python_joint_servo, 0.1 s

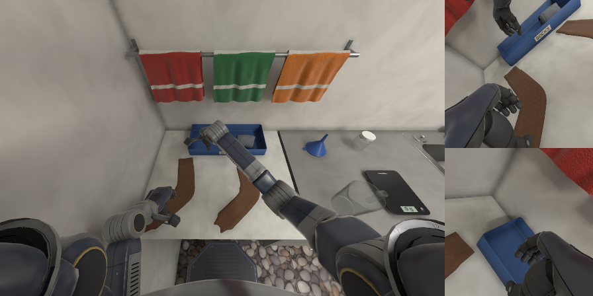R joints -11 42 -34 69 7 -67 23, 580 81 409, 5 2 -100, 93 37 6, 42, tips 15 19 124, 21 75 125, 4 75 125, -13 76 122, -28 78 109. L joints 13 -36 -1 136 11 -64 -19, 292 206 384, 0 -1 -100, -100 8 -1, 48, tips 15 -15 124, 21 -78 125, 4 -78 125, -12 -79 121, -28 -81 109. Torso joints 752. Base. Head 0 52. Camera 108 1 985, 62 0 -79, 0 -100 0
right.servo_j([-0.196, 0.736, -0.598, 1.205, 0.129, -1.175, 0.405])
right.gripper.move(0.042)
right.move_thumb(0.015, 0.019, 0.124)
right.move_index(0.021, 0.075, 0.125)
right.move_middle(0.004, 0.075, 0.125)
right.move_ring(-0.013, 0.076, 0.122)
right.move_little(-0.028, 0.078, 0.109)
left.servo_j([0.228, -0.631, -0.011, 2.372, 0.197, -1.119, -0.325])
left.gripper.move(0.048)
left.move_thumb(0.015, -0.015, 0.124)
left.move_index(0.021, -0.078, 0.125)
left.move_middle(0.004, -0.078, 0.125)
left.move_ring(-0.012, -0.079, 0.121)
left.move_little(-0.028, -0.081, 0.109)
torso.move(0.752)
base.move(0.000, 0.000, 0.000)
head.move(0.001, 0.906)

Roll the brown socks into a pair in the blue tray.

right.servo_j([-0.268, 0.750, -0.617, 1.151, 0.115, -1.139, 0.465])
right.move_thumb(0.015, 0.018, 0.124)
right.move_index(0.021, 0.076, 0.125)
right.move_middle(0.004, 0.076, 0.125)
left.servo_j([0.241, -0.657, 0.085, 2.348, 0.278, -1.079, -0.379])
left.move_index(0.021, -0.077, 0.125)
left.move_ring(-0.012, -0.079, 0.122)
